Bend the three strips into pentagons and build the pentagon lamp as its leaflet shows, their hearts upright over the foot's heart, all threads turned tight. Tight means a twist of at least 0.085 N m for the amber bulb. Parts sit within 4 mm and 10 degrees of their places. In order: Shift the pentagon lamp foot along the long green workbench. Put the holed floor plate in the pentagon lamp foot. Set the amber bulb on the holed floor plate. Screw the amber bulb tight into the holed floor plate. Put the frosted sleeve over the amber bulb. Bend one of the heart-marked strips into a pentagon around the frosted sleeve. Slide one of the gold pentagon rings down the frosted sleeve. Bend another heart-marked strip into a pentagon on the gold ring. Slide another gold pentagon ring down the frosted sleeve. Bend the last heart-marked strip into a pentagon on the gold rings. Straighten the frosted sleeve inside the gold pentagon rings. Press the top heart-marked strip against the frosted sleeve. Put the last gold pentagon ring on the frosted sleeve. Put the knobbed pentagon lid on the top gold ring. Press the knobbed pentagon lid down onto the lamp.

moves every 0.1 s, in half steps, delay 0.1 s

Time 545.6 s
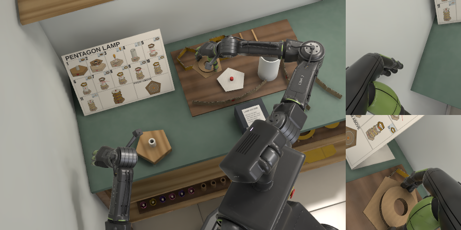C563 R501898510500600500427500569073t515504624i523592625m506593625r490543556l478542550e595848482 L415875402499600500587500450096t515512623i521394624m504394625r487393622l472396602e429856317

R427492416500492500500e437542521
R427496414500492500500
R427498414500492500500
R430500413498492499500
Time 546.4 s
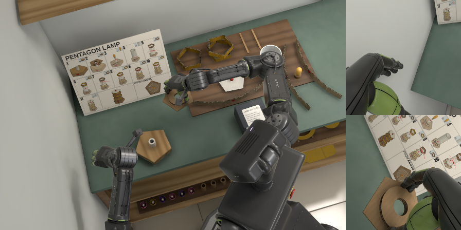C563 R468899471501600500419501559073t515504624i523592625m506593625r490543556l478542550e559866486 L415875402499600500587500450096t515512623i521394624m504394625r487393622l472396602e429856318

R432516413499492502500
R434520414500492500500
R436526414502492501500
R439532417502494501500
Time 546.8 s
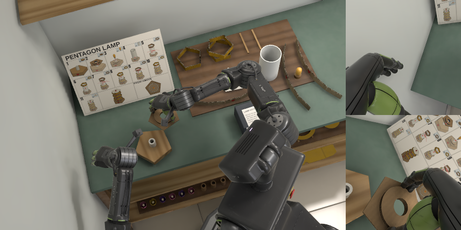C563 R453904452500600500416500555073t515504624i523592625m506593625r490543556l478542550e539873480 L415875402499600500587500450096t515512623i521394624m504394625r487393622l472396602e429856318

R451538427500494500500
R460538438499494502500
R470534452499496502500e464516473
R481528465500496500500
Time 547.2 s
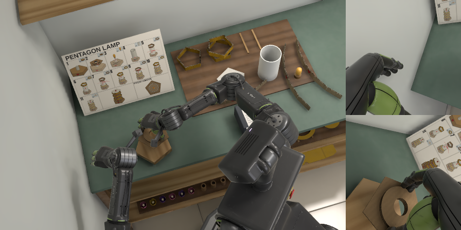C563 R445912441501600500415500552073t515504624i523592625m506593625r490543556l478542550e528878472 L415875402500600500587500450096t515512623i521394624m504394625r487393622l472396602e429856318

R491516483
hold
R502498501t501509501
hold
hold
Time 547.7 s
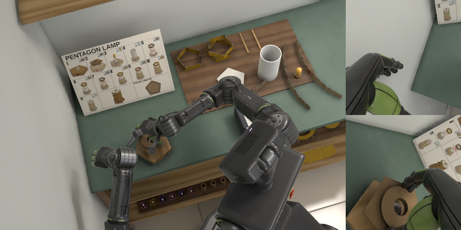C563 R444914439501600500414500551073t516504625i523592625m506593625r490543556l478542550e526879471 L415875402500600500587500450096t515512623i521394624m504394625r487393622l472396602e429856317

hold
hold
R502498501
hold
R502498501
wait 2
R504498499
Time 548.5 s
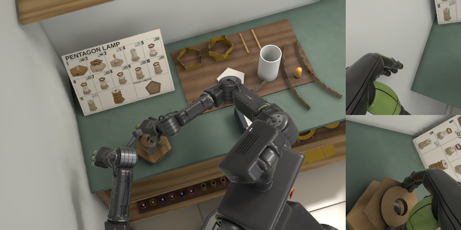C563 R444914439501600500414500551073t516504625i523592625m506593625r490543556l478542550e527879471 L415875402500600500587500450096t515512623i521394624m504394625r487393622l472396602e429856317

R505498497
R506502495
R503506497
R502508499
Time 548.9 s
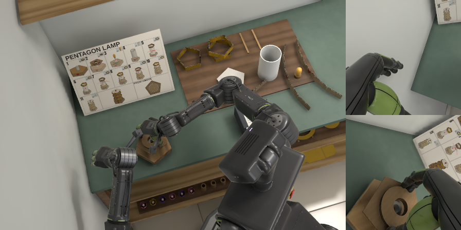C563 R444915438501600500414500551073t516504625i523592625m506593625r490543556l478542550e527880471 L415875402500600500587500450096t515512623i521394624m504394625r487393622l472396602e429856317

R502508499
R502508499
R502508499
R500508500
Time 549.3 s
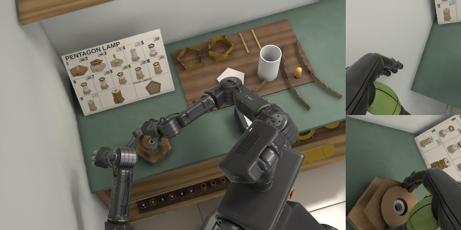C563 R444917438501600500414500551073t516504625i523592625m506593625r490543556l478542550e528881471 L415875402500600500587500450096t515512623i521394624m504394625r487393622l472396602e429856317

R500508500
R502508499
R502508499
R502508499
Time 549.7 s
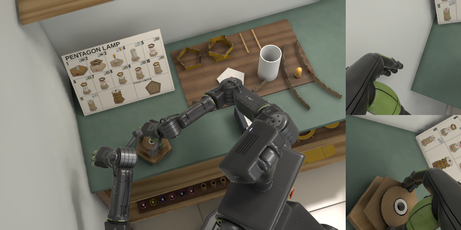C563 R444919438501600500414500551073t516504625i523592625m506593625r490543556l478542550e528882470 L415875402500600500587500450096t515512623i521394624m504394625r487393622l472396602e429856317

R502510499
R502510499
R502508501
R500508500
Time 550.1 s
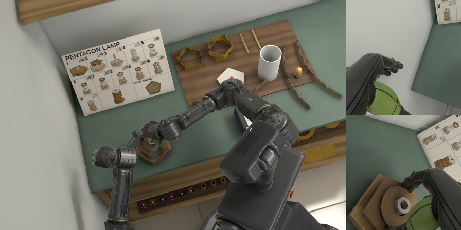C563 R444922438501600500414500551073t516504625i523592625m506593625r490543556l478542550e529883470 L415875402500600500587500450096t515512623i521394624m504394625r487393622l472396602e429856317

R502508499
R502506499
R500504500
R500504500
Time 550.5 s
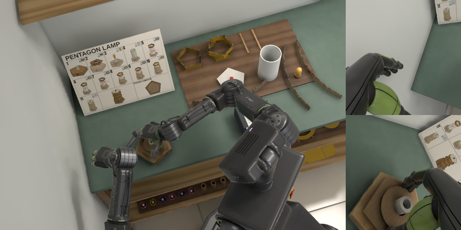C563 R444924438501600500414500551073t516504625i523592625m506593625r490543556l478542550e529884470 L415875402500600500587500450096t515512623i521394624m504394625r487393622l472396602e429856317

R501506498t499508500
R502498499
hold
hold
